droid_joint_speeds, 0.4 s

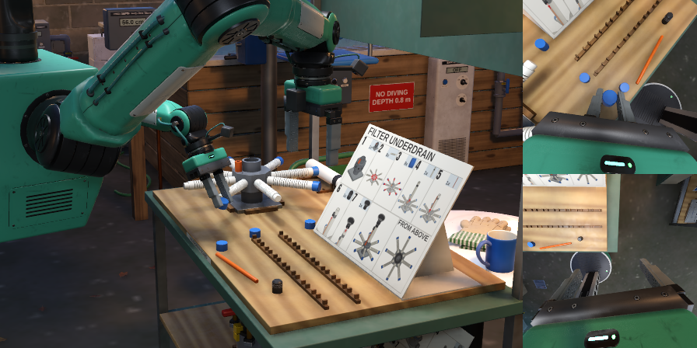R joints -17 128 25 118 -57 76 -142, 460 -350 355, 0 0 -100, 0 -100 0, 110. L joints 75 50 -88 117 -102 56 -3, 533 113 121, 18 -47 -87, -94 -34 -1, 26. Torso joints 696. Base. Camera -311 -1423 698, 51 82 -28, 85 -53 -1

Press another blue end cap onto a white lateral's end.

[0.01, 0.00, 0.00, 0.01, 0.00, 0.00, 0.00, 0.00, 0.48, -0.91, -0.38, -0.81, 0.02, 1.11, -0.39, 1.00, 0.000, 0.000, 0.000, 0.000]
